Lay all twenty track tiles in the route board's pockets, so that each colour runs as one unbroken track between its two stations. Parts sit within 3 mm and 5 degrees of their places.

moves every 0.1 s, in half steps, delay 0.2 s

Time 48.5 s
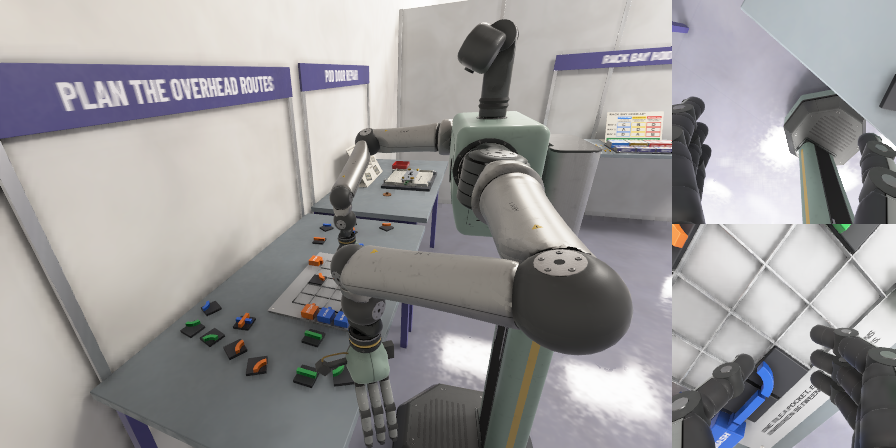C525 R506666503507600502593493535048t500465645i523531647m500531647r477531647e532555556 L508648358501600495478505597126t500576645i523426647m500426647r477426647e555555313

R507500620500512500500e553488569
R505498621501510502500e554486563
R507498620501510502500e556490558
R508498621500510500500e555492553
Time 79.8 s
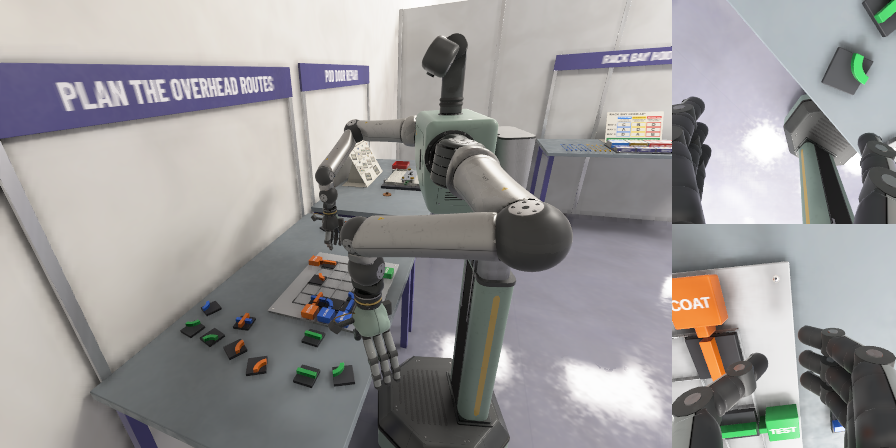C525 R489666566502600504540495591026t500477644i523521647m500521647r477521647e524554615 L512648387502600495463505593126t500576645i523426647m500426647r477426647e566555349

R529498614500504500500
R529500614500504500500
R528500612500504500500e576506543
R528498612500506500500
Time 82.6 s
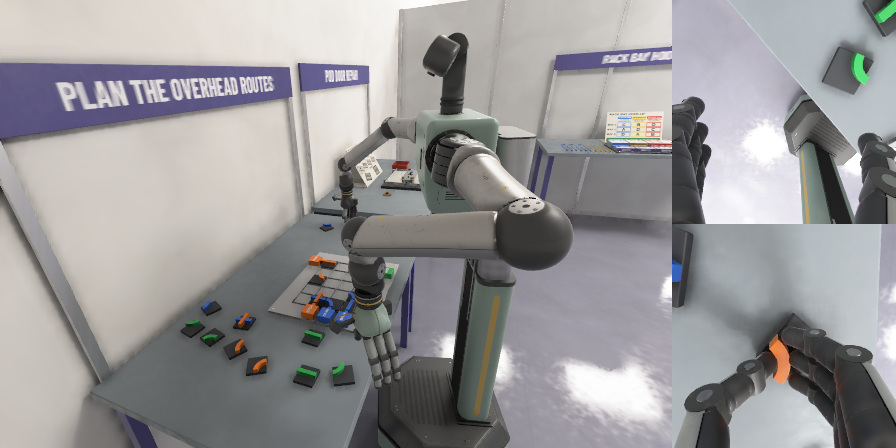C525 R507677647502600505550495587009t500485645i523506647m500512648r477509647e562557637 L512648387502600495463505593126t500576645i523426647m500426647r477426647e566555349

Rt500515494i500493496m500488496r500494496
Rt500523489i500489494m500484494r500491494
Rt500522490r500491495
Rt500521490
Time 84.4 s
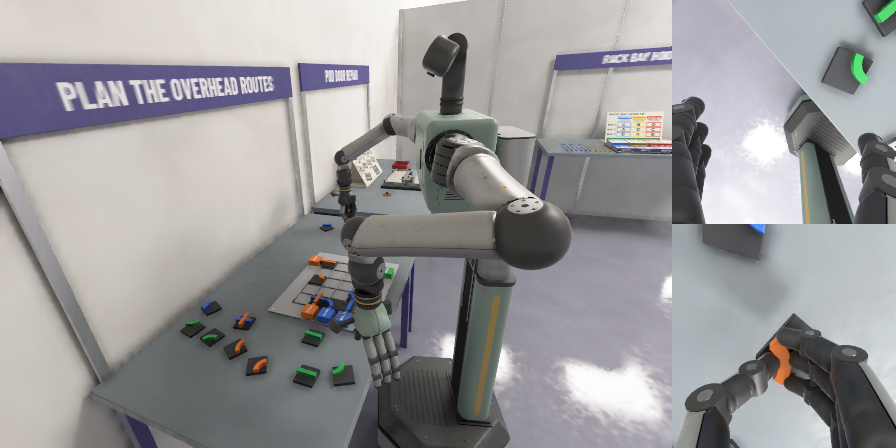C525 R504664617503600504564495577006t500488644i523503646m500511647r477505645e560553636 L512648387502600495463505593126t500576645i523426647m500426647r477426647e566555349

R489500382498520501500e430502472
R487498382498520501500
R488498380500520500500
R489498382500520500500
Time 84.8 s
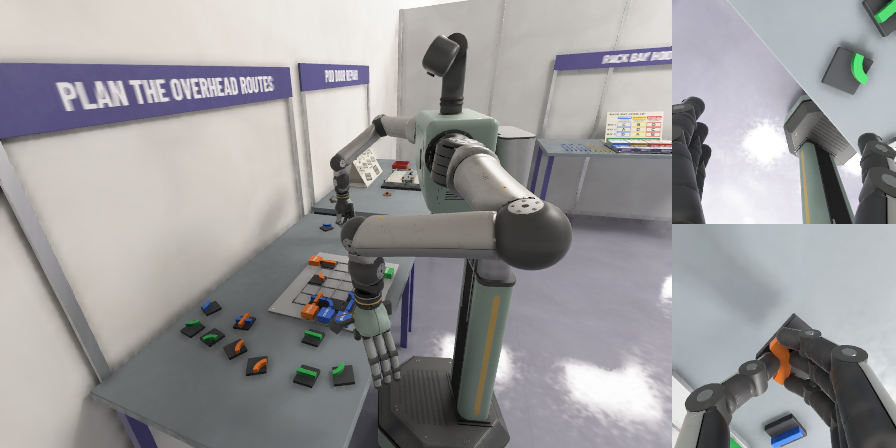C525 R501664594503600504573495568006t500488644i523503646m500511647r477505645e545554630 L512648387502600495463505593126t500576645i523426647m500426647r477426647e566555349

R488498380498520501500m500483493
R486500380498520501500
R487500382500520500500e418512425
R488502380500520500500e421516417
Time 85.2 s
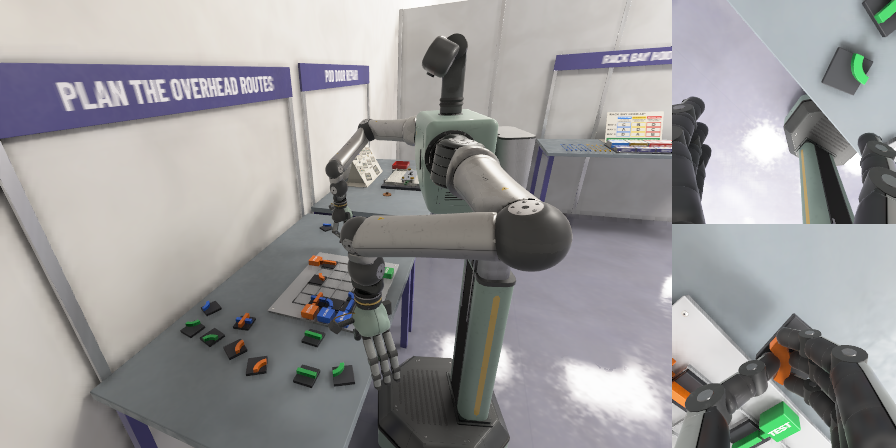C525 R498664568504600503582495556006t500488644i523503646m500511647r477505645e528557618 L512648387502600495463505593126t500576645i523426647m500426647r477426647e566555349

R487504382500520500500e427518411
R489510392498518501500
R492510421498512501500
R498510451498508501500
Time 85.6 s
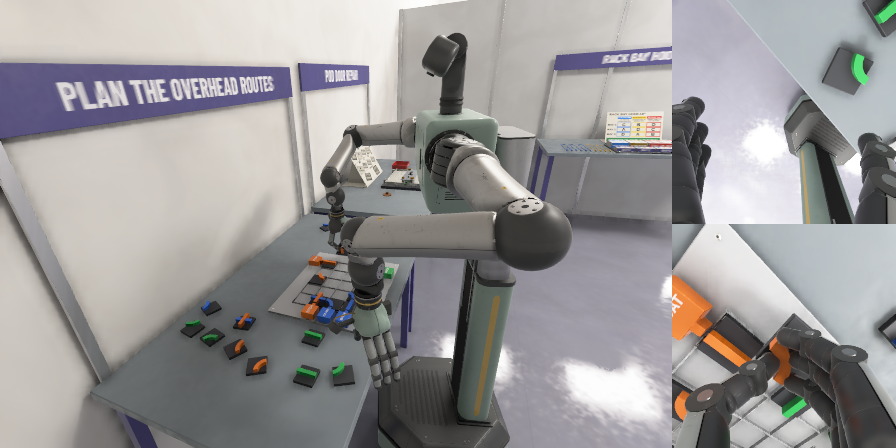C525 R495665542505600503590495544006t500488644i523503646m500511647r477505645e513561600 L512648386502600495463505593126t500576645i523426647m500426647r477426647e566555349

R501506480
R501500497
Rt500520491r500493497
hold
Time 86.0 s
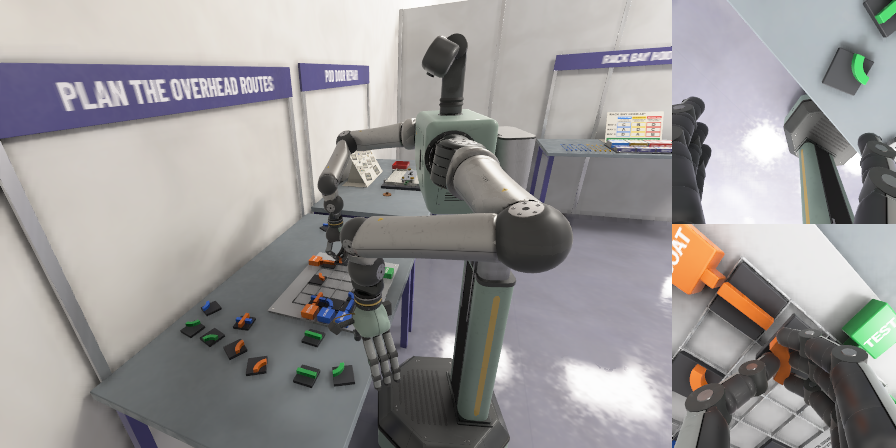C525 R495667533505600502592495539006t500488644i523503646m500511647r477505645e510563595 L512648386502600496463505593126t500576645i523426647m500426647r477426647e566555349

hold
R501502502502500499500
R500506504503500497500
R500516504503500497500
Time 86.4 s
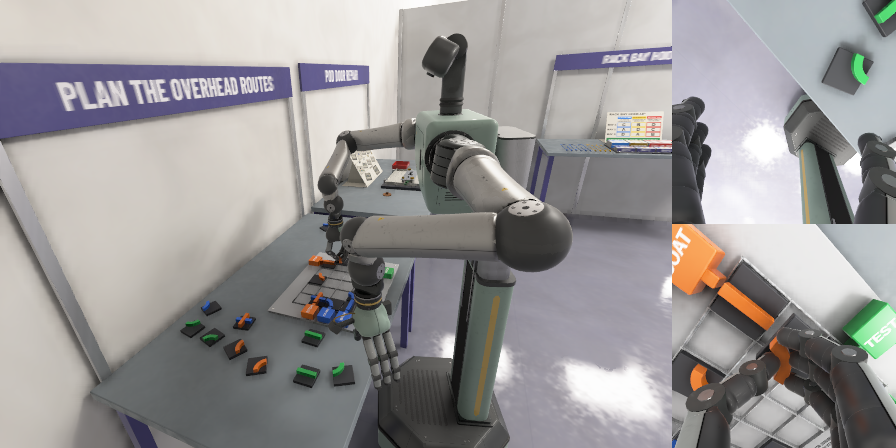C525 R494667533505600502592495539006t500488644i523504646m500511648r477506646e510563594 L512648386502600496463505593126t500576645i523426647m500426647r477426647e566555349

R501524504
R503524503m500482492r500492496
R503518501
R503516501
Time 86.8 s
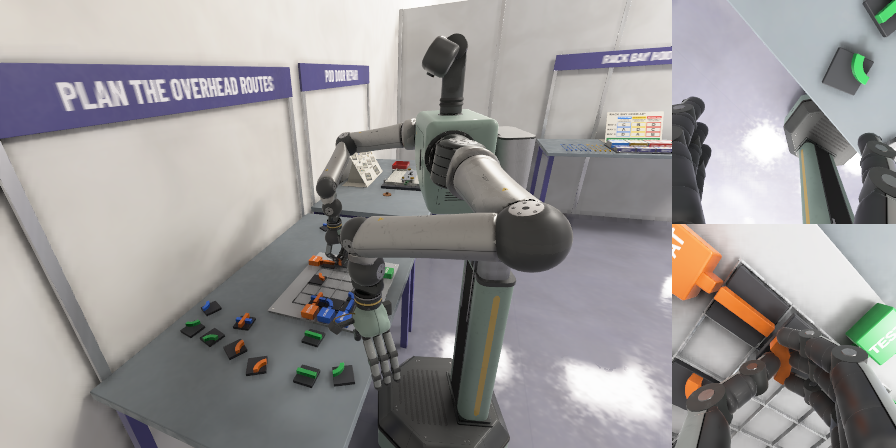C525 R494671533507600503592493539006t500488644i523504646m500511648r477506646e509566593 L512648386502600496463505593126t500576645i523426647m500426647r477426647e566555349

R503514501
hold
hold
Rt500515493i500492496m500486494r500494497
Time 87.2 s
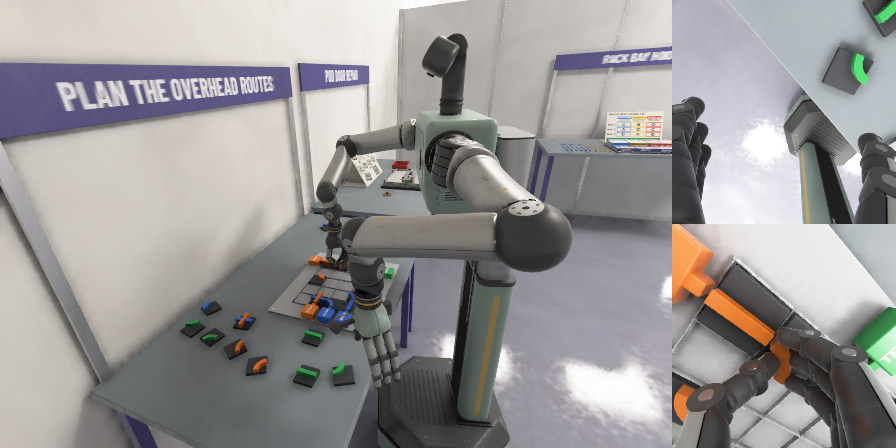C525 R494675533506600503592493539006t500488644i523504646m500511648r477506646e509568592 L512648386502600496463505593126t500576645i523426647m500426647r477426647e566555349

Rt500505498i500497499m500495498r500498499
Rt500499500i500501500m500501500r500501500
hold
Rt500499500r500501500
Rt500499500i500501500m500501500
Rt500497500i500503500m500503500r500503500
Rt500492500i500510499m500507499r500510500
Rt500486501i500515500m500509499r500513501
R503498501t500485501m500506499
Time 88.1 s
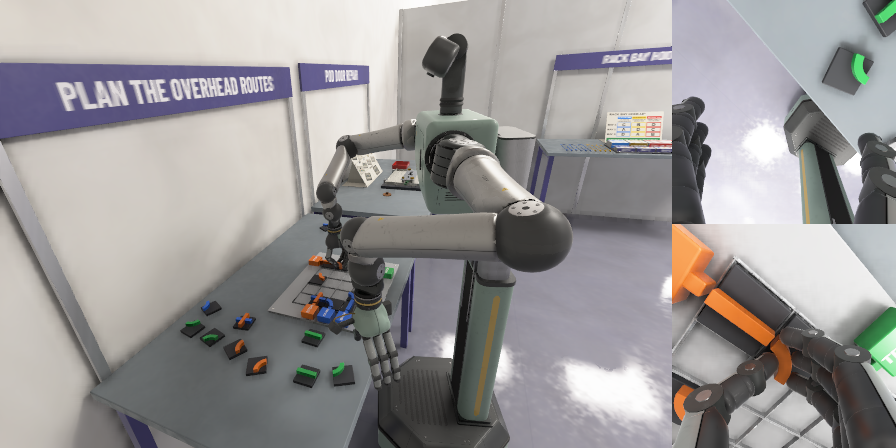C525 R494675533506600503592493539012t500486644i523507647m500515648r477509646e509568592 L512648386502600496463505593126t500576645i523426647m500426647r477426647e566555349

R503486501t500486501m500502499
R501470504t500489501i500503500r500502500
R511464517500508500500t500499501
R525468535500522500500t500505500
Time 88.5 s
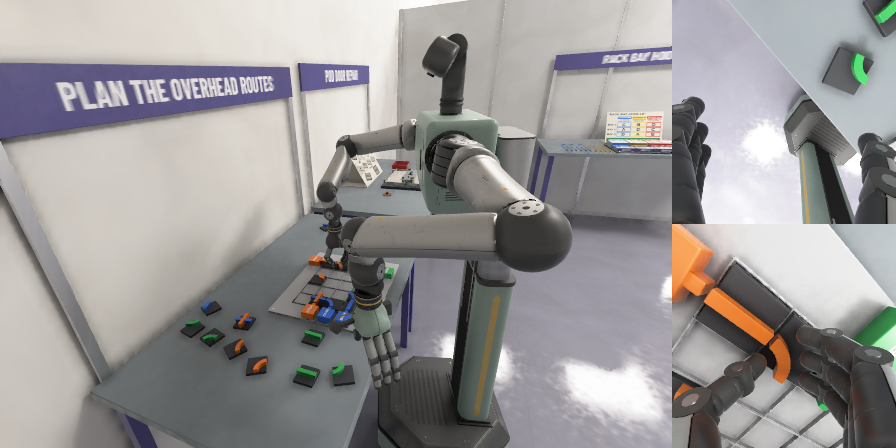C525 R494673533506600503592493539032t500472645i523521647m500521646r477520647e509566593 L512648386502600496463505593126t500576645i523426647m500426647r477426647e566555349

R541476565500538500500t500508500
R556484592500552500500
R568494604500562500500e584492602
R569498606500564500500e595490596
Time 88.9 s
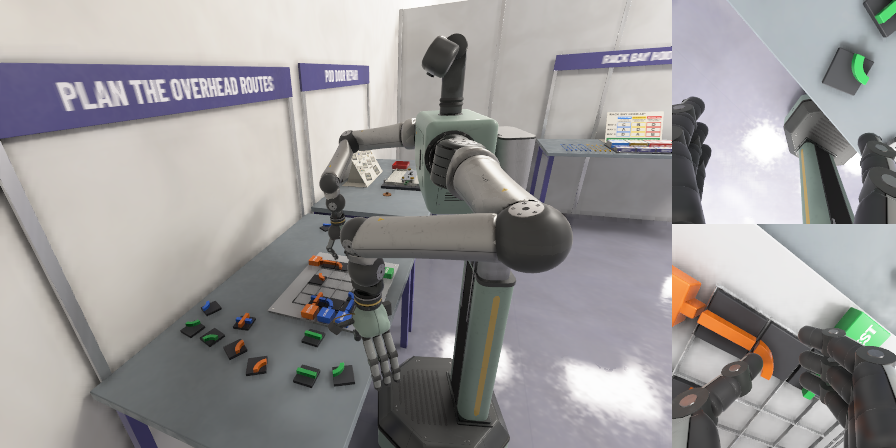C525 R500666543507600502598493519028t500475645i523521646m500521646r477521647e519564608 L512648386502600496463505593126t500576645i523426647m500426647r477426647e566555349

R569498606500564500500e608490590
R567500602500562500500
R568500604500562500500
R568500604500560500500
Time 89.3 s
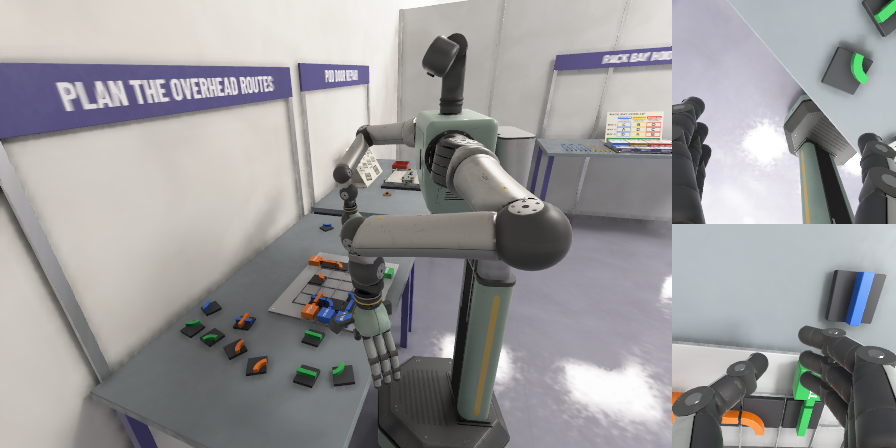C525 R515666566507600499596493472026t500477645i523521646m500521646r477521647e542562628 L512648387502600496463505593126t500576645i523426647m500426647r477426647e566555349

R568500604500562500500
R568500604503564501500
R567498602503562501500
R567498602500560500500
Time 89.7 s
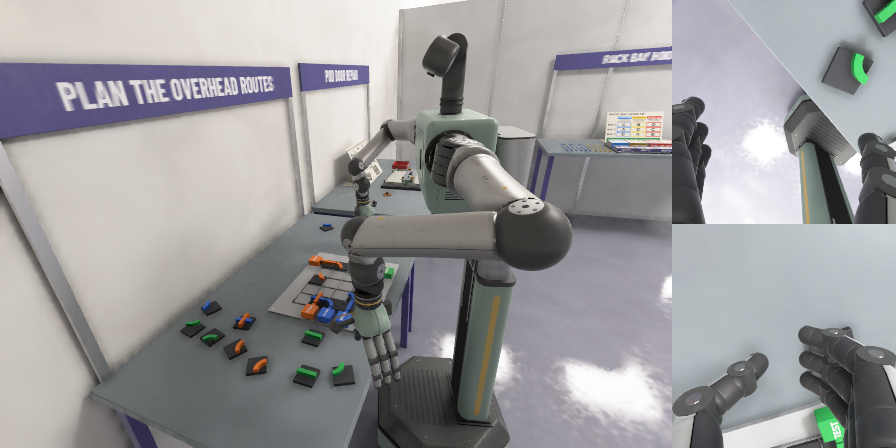C525 R529666589505600496572493431026t500477645i523521646m500521646r477521647e573558639 L512648387502600496463505593126t500576645i523426647m500426647r477426647e566555349

R568500604500562500500
R566502605501564502500
R565506603501562502500e604484480
R565508601501560502500e589490479
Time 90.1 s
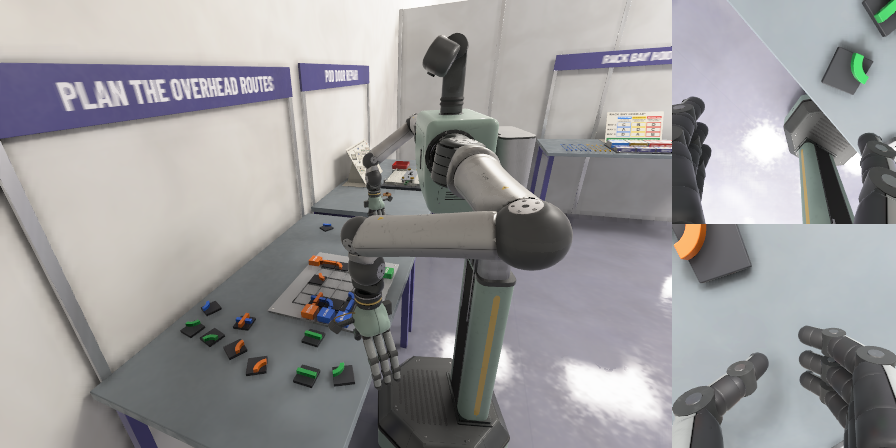C525 R543666612503600495533494406026t500477645i523521646m500521646r477521647e601553639 L512648387502600495463505593126t500576645i523426647m500426647r477426647e566555349

R553512582501550502500e560494484
R537512554503532501500e533494491
R518508527502516499500e514498497
hold
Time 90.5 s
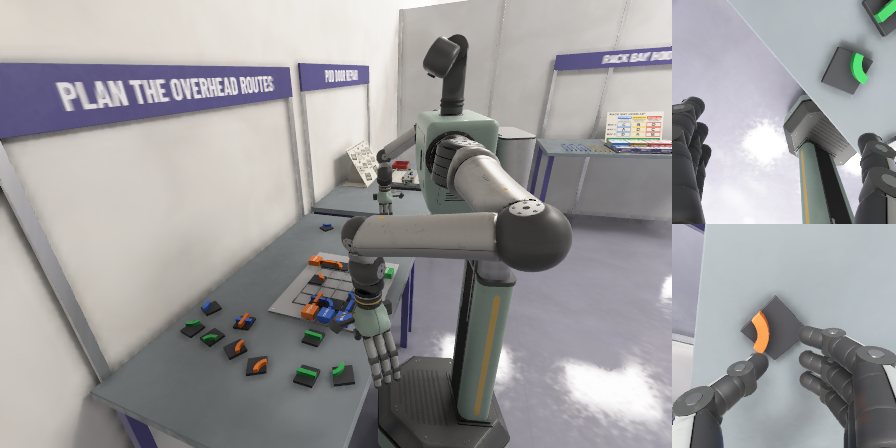C525 R555668631499600495494494400026t500477645i523521646m500521646r477521647e614551635 L512648387502600495463505593126t500576645i523426647m500426647r477426647e566556349

R502500499
hold
hold
hold
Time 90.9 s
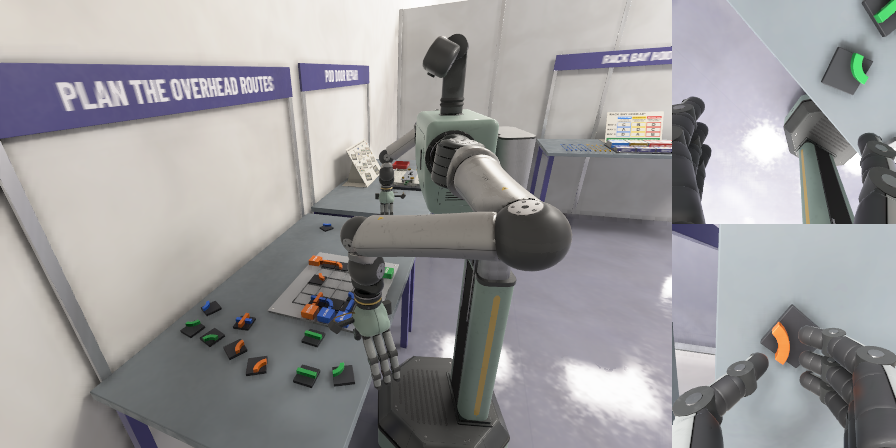C525 R556669634500600495489495401026t500477645i523521646m500521646r477521647e615552635 L512648387502600495463505593126t500576645i523426647m500426647r477426647e566556349

R501500497
hold
R501498497
hold
hold
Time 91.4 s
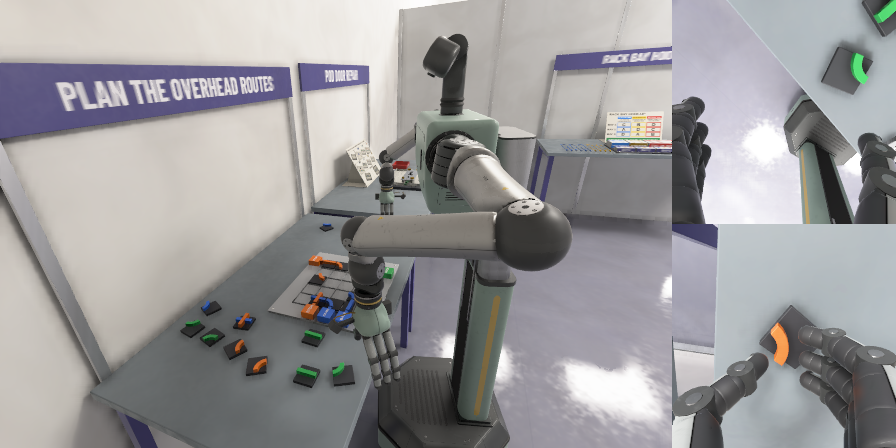C525 R556669633500600495489495401026t500477645i523521646m500521646r477521647e614552635 L512648387502600495463505593126t500576645i523426647m500426647r477426647e566556349

R502516499t500501500i500499500r500499500
R503532501t500504500i500496500m500496500r500495500
R503534501t500505500i500495500
R503524501i500495500r500495500
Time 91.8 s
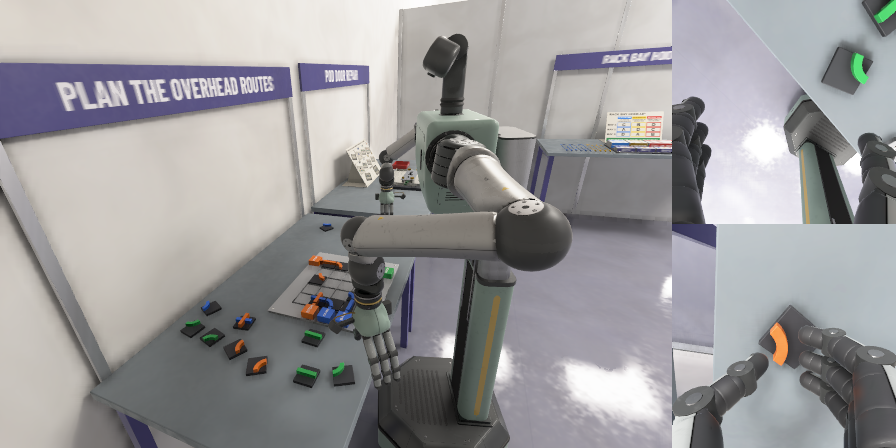C525 R556672633500600495489495401025t500478645i523521646m500521646r477520647e612552636 L512648387502600495463505593126t500576645i523426647m500426647r477426647e566556349

R502516499t500505500i500495500m500496500r500495500
R504510499t500505500i500495500m500496500r500495500
Rt500505500i500495500m500496500r500495500
Rt500504500i500495500m500496500r500494500
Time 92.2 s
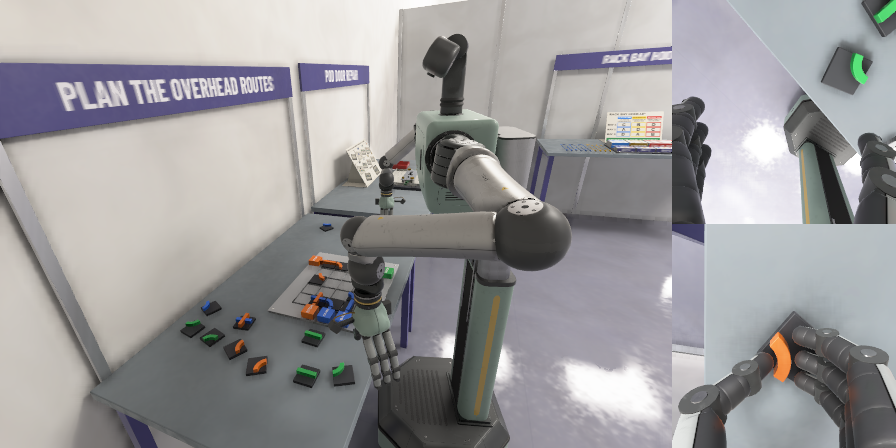C525 R556677633500600495489495401015t500483645i523515647m500516646r477514647e610553637 L512648387502600495463505593126t500576645i523426647m500426647r477426647e566556349

Rt500504500i500495500m500496500r500494500
Rt500502500i500495500m500501500r500494500
Rt500499500i500495500
Rt500501500i500499500m500499500r500499499
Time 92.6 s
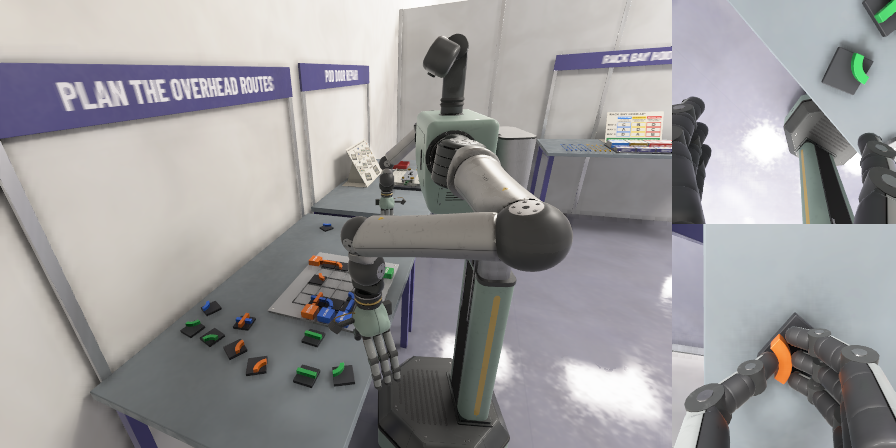C525 R556677633500600495489495401009t500487645i523509647m500514647r477508647e610553637 L512648387502600495463505593126t500576645i523426647m500426647r477426647e566556349

Rt500509496i500497498m500494498r500495497
Rt500517492i500493496m500489496r500491495
Rt500522489i500490495m500487495r500488494
hold
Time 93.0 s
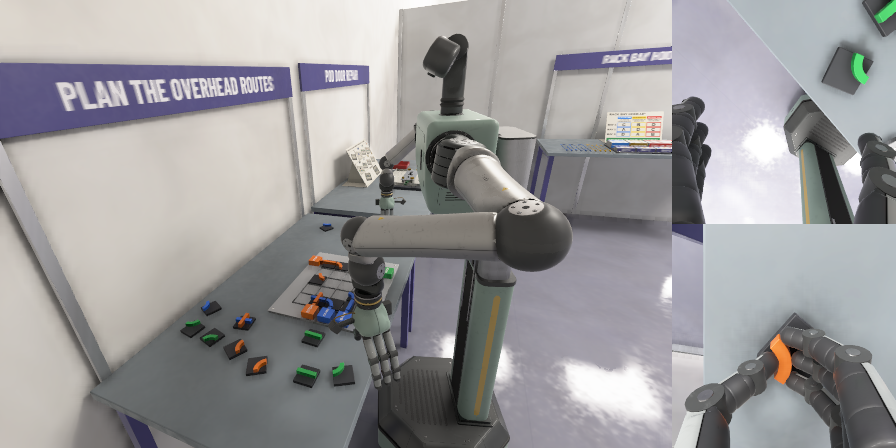C525 R556677633500600495489495401008t500487644i523506646m500513646r477507647e610553637 L512648387502600495463505593126t500576645i523426647m500426647r477426647e566556349

hold
R502494499t500519490
R502484499m500487495
R500466500
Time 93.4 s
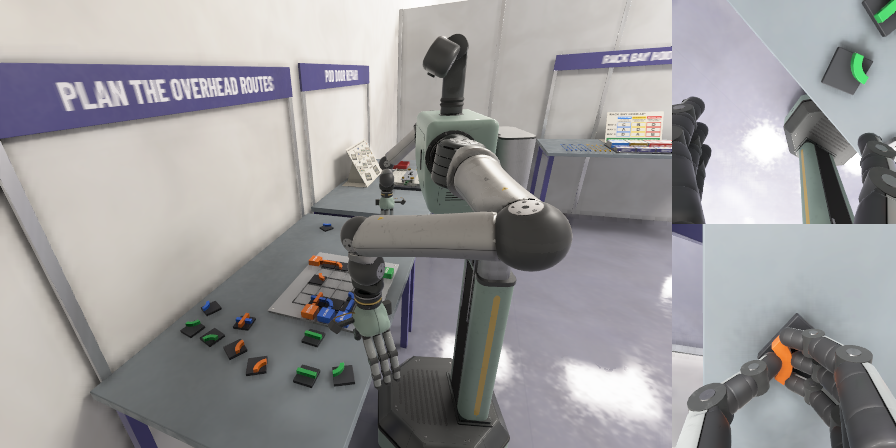C525 R556677633500600495489495401006t500489644i523506646m500513646r477506646e610553637 L512648387502600495463505593126t500576645i523426647m500426647r477426647e566556349

R501452497
R490450480500498500500
R477458460500494500500e504502500
R459472430500490500500e475510508
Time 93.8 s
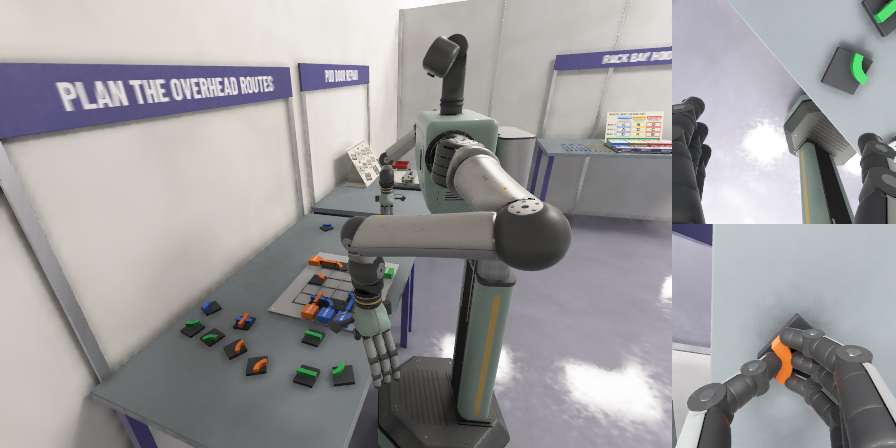C525 R556669633500600495489495401006t500489644i523506646m500513646r477506646e614551635 L512648387502600495463505593126t500576645i523426647m500426647r477426647e566556349

R446482408500488500500e444514516
R440492399500486500500
R439496397500486500500
R439498397500488500500
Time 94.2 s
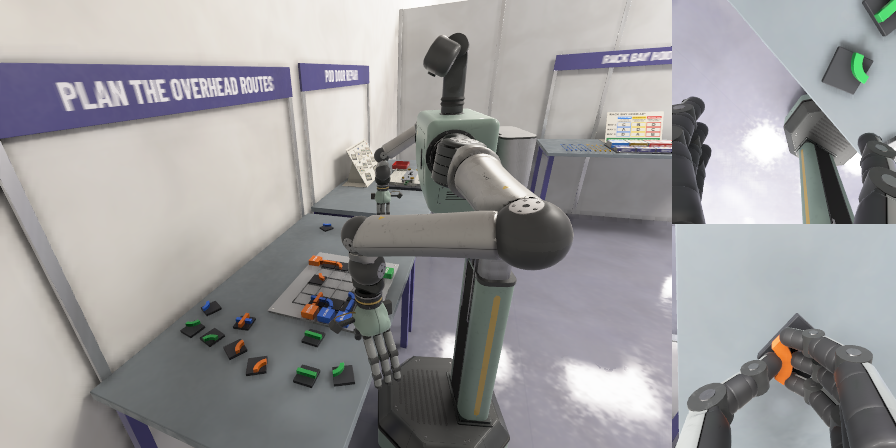C525 R546664616500600495497495400006t500489644i523506646m500513646r477506646e604553638 L512648387502600495463505593126t500576645i523426647m500426647r477426647e566555349

R438498395498486501500
R441498397498486501500
R442498398500486500500
R439498397500486500500e357516471
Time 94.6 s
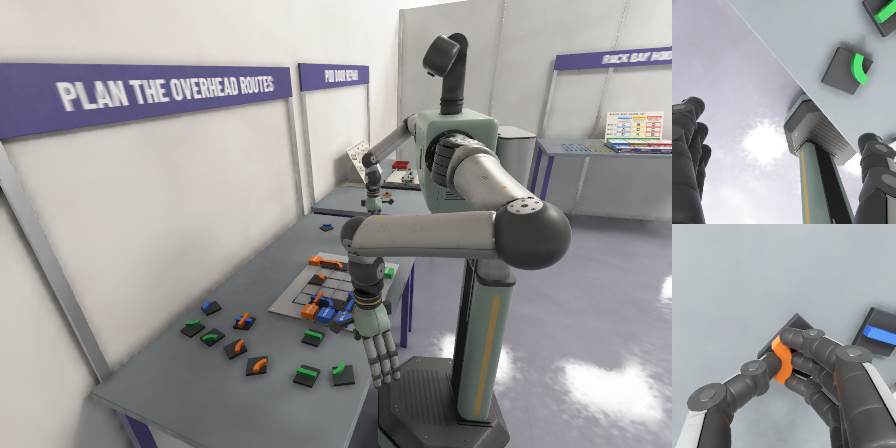C525 R533664594500600495508495400006t500489644i523506646m500513646r477506646e578557640 L512648387502600495463505593126t500576645i523426647m500426647r477426647e566555349

R439498397500486500500e359512460
R440498399500486500500e365514444
R440498399498488501500e376514434
R442498398498488501500e383510424
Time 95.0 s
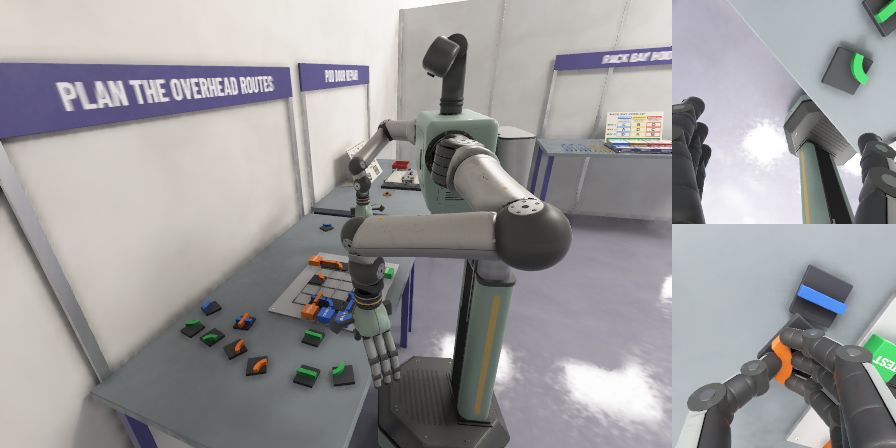C525 R519664572501600495518495402006t500489644i523506646m500513646r477506646e547561631 L511648387502600495463505593126t500576645i523426647m500426647r477426647e566555349

R439498397501486502500
R439500397501486502500
R441502397498486501500
R440504399498486501500
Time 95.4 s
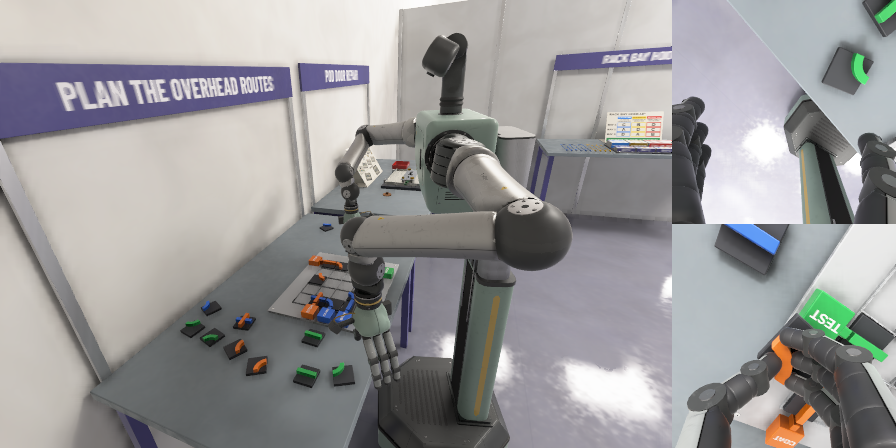C525 R506664549501600496528495404006t500489644i523506646m500513646r477506646e524563613 L512648387502600495463505593126t500576645i523426647m500426647r477426647e566555349

R442508405500486500500
R457510425501490502500
R474512452499494503500e472506447
R488508481
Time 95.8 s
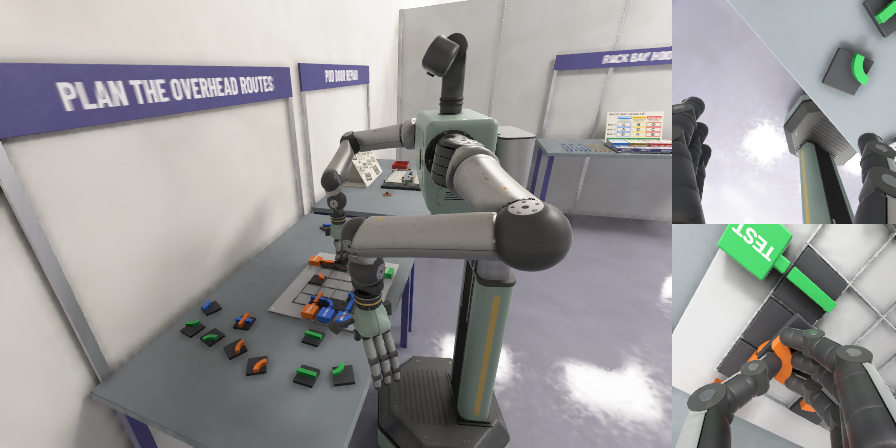C525 R493666527502600496537495407006t500489644i523506646m500513646r477506646e510566594 L512648386502600495463505593126t500576645i523426647m500426647r477426647e566555349

hold
R503498503
hold
hold
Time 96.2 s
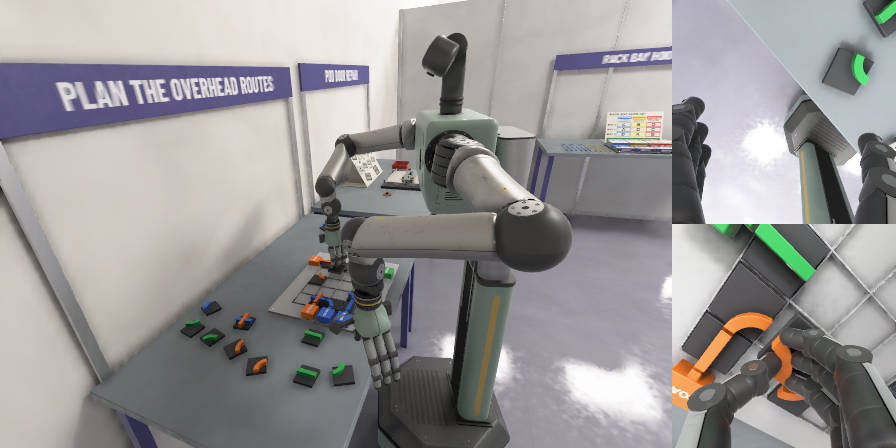C525 R491667523502600495538495408006t500489644i523506646m500513646r477506646e509566591 L512648387502600495463505593126t500576645i523426647m500426647r477426647e566555349

hold
hold
R501498504
hold
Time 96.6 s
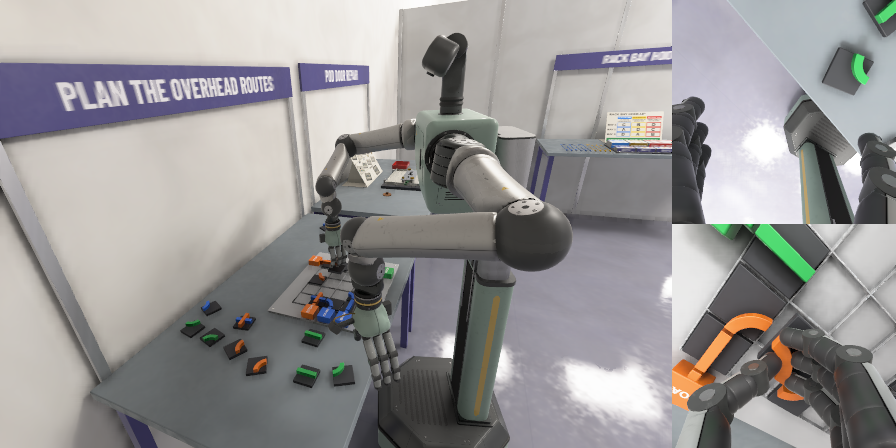C525 R491667523502600495538495408006t500489644i523506646m500513646r477506646e509566591 L512648386502600496463505593126t500576645i523426647m500426647r477426647e566555349

R501498504
Rm500486494r500489495
hold
R503500503499496498500
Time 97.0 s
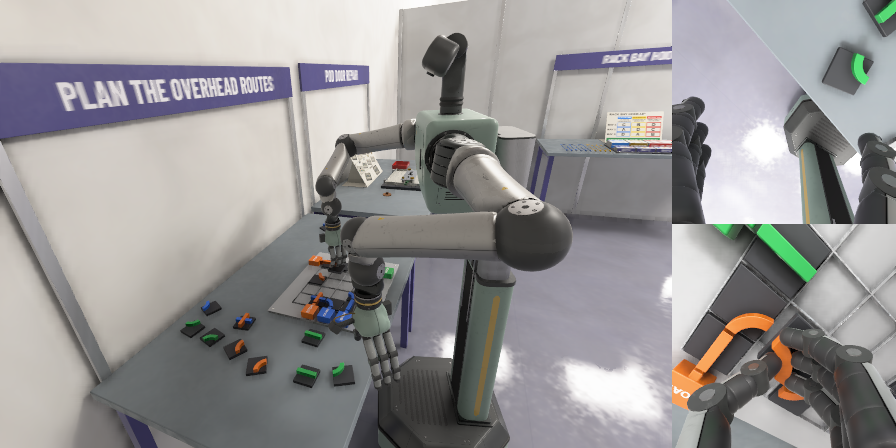C525 R491667523501600495538495408006t500489644i523506646m500513646r477506646e509566591 L512648386502600496463505593126t500576645i523426647m500426647r477426647e566555349

R502504506499494496500
R502512506497494497500
R502520506
R501524504
R503522501
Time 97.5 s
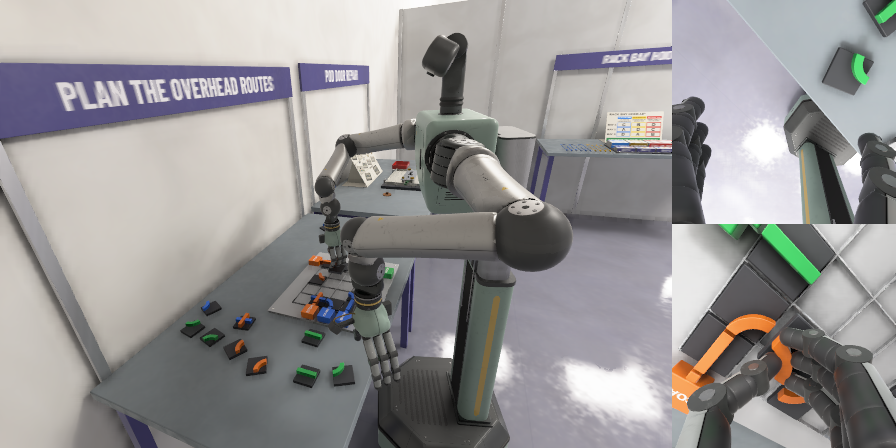C525 R491669524504600494542493409006t500489644i523506646m500513646r477506646e509568592 L512648386502600496463505593126t500576645i523426647m500426647r477426647e566555349

R503518501
R503514501
R503510501
hold
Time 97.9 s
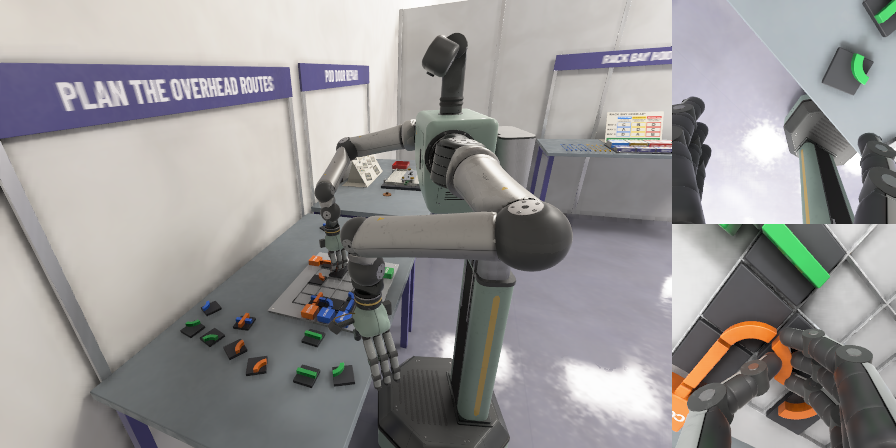C525 R491674524504600494542493409006t500489644i523506646m500513646r477506646e510570591 L512648386502600496463505593126t500576645i523426647m500426647r477426647e566555349

hold
Rt500514494i500493497m500489496r500492497
R501498502t500505498i500498499m500496499r500497499
Rt500499500i500501500m500501500r500501500
hold
Rt500499500i500501500m500501500
Rr500501500
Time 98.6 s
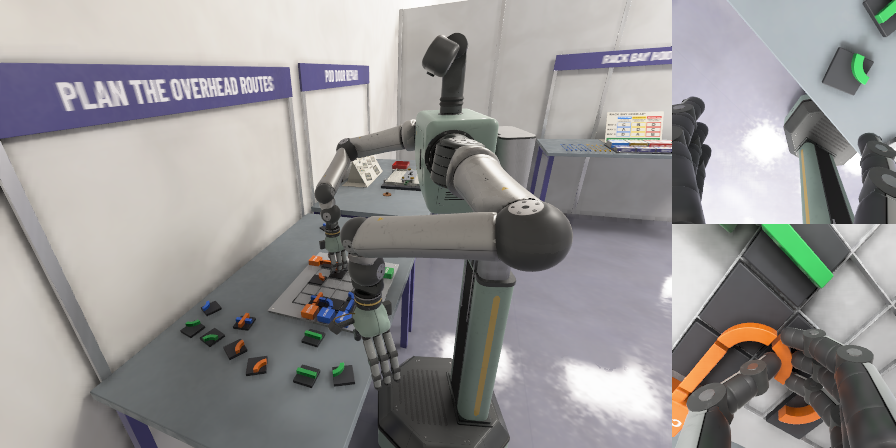C525 R491675524504600494542493409010t500487644i523508646m500515647r477508647e510571591 L512648386502600496463505593126t500576645i523426647m500426647r477426647e566555349

Rt500497500i500503500m500503500r500503500
Rt500492500i500510500m500507500r500510500
Rt500487501i500513500m500509500r500513500
Rt500486501i500510500m500505500
R503492501t500487501r500506500 Lt500497500i500503500m500503500r500503500
R503478501t500490501m500499500 Lt500493500i500507500m500507500r500507500
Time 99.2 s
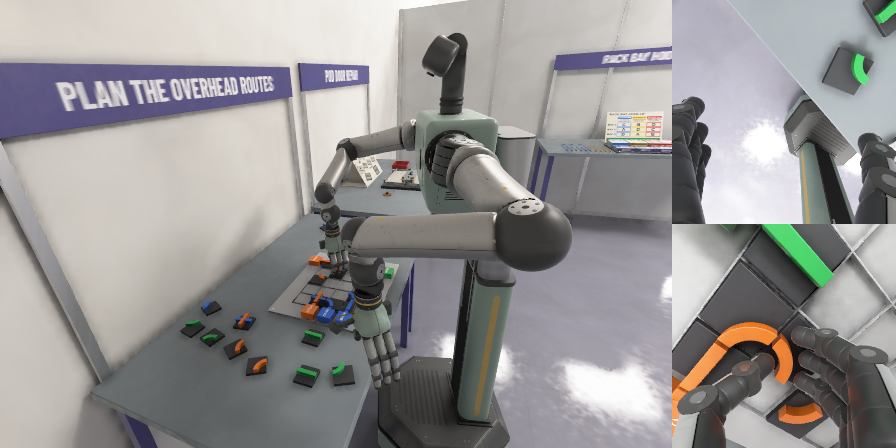C525 R491674524504600494542493409026t500479644i523519646m500523647r477519647e510571591 L512648386502600496463505593126t500576645i523426647m500426647r477426647e566555349

R501466513500502500500t500498501m500498500 Lt500490500i500509500m500509500r500509500
R498466533500504500500t500504500 Lt500489500i500510500m500510500r500510500
R497472562500508500500t500506500m500499500 Lt500490500i500510500m500510500r500510500
R493480595500514500500t500505500 Lt500492500i500511500m500511500r500511500
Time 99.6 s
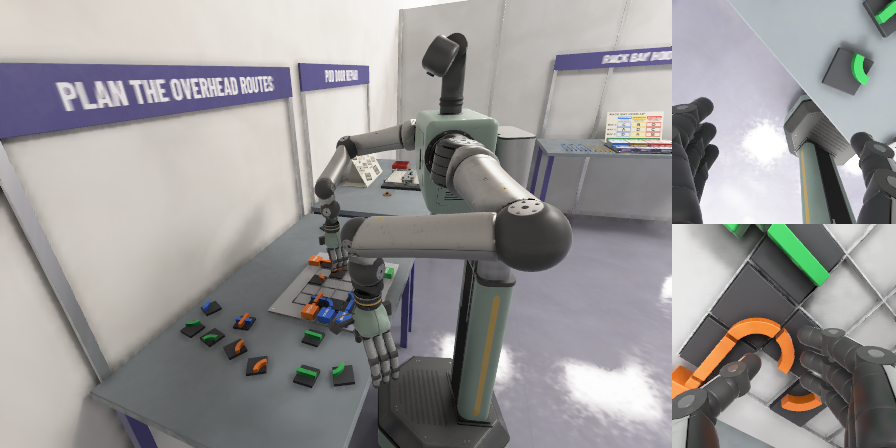C525 R490669527503600494540493409031t500472645i523521646m500521647r477521647e511567595 L511648386502600496463505593113t500566645i523436647m500436647r477436647e566555349

R490488619500518500500e550478577 Lt500494500i500511500m500511500r500511500
R488496626500520500500e556478574 Lt500495500i500511500m500511500r500511500
R489498623500520500500 Lt500494500i500511500m500511500r500511500
R489500623502518499500 Lt500493499i500511500m500511500r500511500
